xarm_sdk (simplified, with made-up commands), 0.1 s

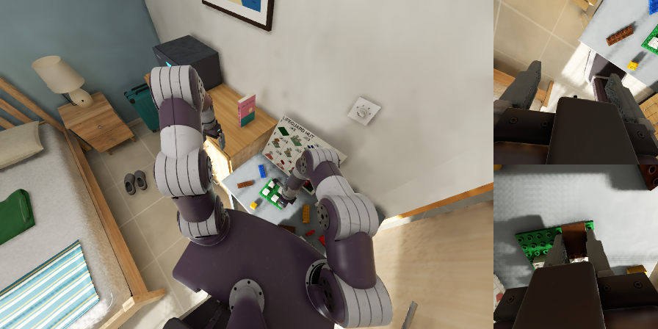R 371 -18 43, -1 0 -100, -97 23 1, 31. L 390 395 324, 0 0 -100, 0 -100 0, 94. Base. Camera 5 32 935, 48 23 -85, 43 -90 0
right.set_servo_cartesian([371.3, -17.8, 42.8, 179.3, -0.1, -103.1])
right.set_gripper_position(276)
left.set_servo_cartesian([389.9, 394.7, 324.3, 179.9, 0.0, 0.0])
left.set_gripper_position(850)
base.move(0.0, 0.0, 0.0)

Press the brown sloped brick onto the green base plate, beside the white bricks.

right.set_servo_cartesian([400.9, -18.8, 38.6, 179.5, -0.4, -103.2])
right.set_gripper_position(186)
left.set_servo_cartesian([390.2, 394.6, 324.8, 179.9, 0.1, 0.0])
